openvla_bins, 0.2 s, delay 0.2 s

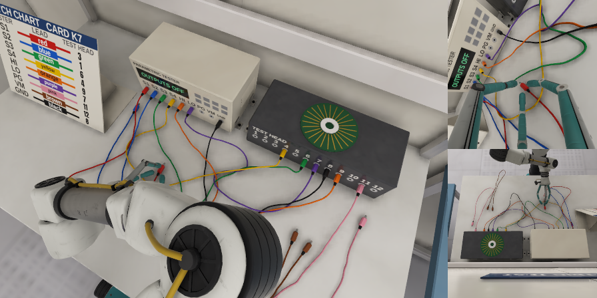R -195 68 727, 31 -29 90, -28 88 38, 25, tips 0 -20 199, 16 9 200, -17 9 199. Base. Camera 724, 0 -45 -89

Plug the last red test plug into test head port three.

128 131 136 128 128 127 36 128 128 128 128 128 128 128 128 128 128 128 128
